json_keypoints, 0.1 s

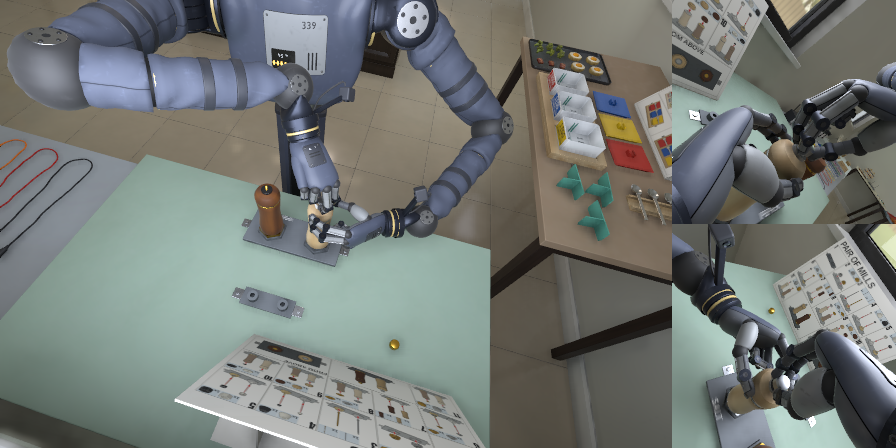R 379 64 185, 0 1 -100, 89 45 0, 9, tips 11 34 124, 25 56 124, 6 61 126, -10 43 56, -22 42 51. L 383 66 151, -50 -87 0, -87 50 0, 46, tips 15 -15 124, 23 -76 126, 6 -77 125, -10 -43 56, -22 -42 51. Base. Camera 788 42 711, -55 8 -83, 1 100 9
{"right": {"points": [379.2, 63.2, 305.2, 366.0, 57.6, 185.2, 392.2, 70.8, 185.2], "thumb": [11.3, 33.8, 123.7], "index": [24.6, 55.8, 124.2], "middle": [6.3, 60.6, 126.1], "ring": [-10.1, 43.5, 55.7], "little": [-21.9, 41.7, 50.5]}, "left": {"points": [442.5, 170.4, 150.0, 354.0, 82.8, 150.6, 411.6, 49.8, 150.6], "thumb": [14.9, -15.3, 124.1], "index": [23.4, -76.0, 125.6], "middle": [6.3, -77.3, 125.1], "ring": [-10.2, -43.2, 55.9], "little": [-21.9, -41.8, 50.9]}, "base": [0.0, 0.0, 0.000]}

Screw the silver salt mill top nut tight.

{"right": {"points": [379.3, 64.3, 306.1, 369.6, 61.3, 186.1, 389.0, 67.1, 186.1], "thumb": [23.3, 63.8, 110.7], "index": [21.2, 43.8, 118.7], "middle": [5.3, 41.6, 116.1], "ring": [-10.3, 43.7, 55.5], "little": [-21.5, 41.7, 50.5]}, "left": {"points": [441.3, 170.4, 149.2, 359.5, 78.9, 149.7, 404.3, 53.4, 149.4], "thumb": [17.9, -47.1, 116.2], "index": [21.9, -60.6, 122.4], "middle": [5.6, -59.2, 119.7], "ring": [-10.6, -42.7, 55.4], "little": [-21.5, -41.8, 50.8]}, "base": [0.2, 0.0, 0.000]}
